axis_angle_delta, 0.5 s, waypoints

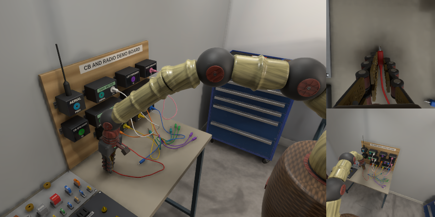R 772 367 29, 19 3 -98, 18 -98 0, 10. Camera 158 736 743, 55 -66 -52, -77 -64 1

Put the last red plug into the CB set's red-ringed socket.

position: 1.3 -8.6 16.5; rotation: -0.95 -0.16 -0.27 13.4; gripper: 0.0
